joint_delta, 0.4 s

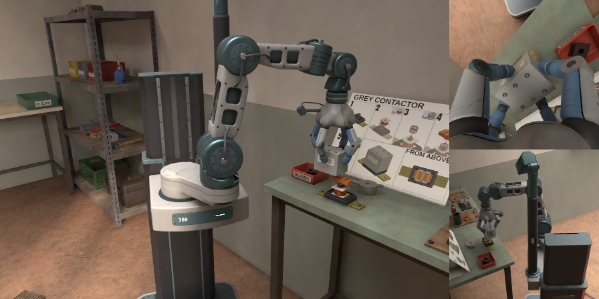R joints -34 -56 4 100 -1 76 -26, 199 434 141, 0 0 -100, -45 89 0, 51, tips 0 -35 156, 46 0 157, 0 35 157, -44 0 157. Torso joints 529. Base. Camera 1093 -85 496, -93 20 -32, 22 98 -2

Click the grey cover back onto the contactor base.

R496536550444513503456485t500528487i457500481m500460477r543500480 B500500500
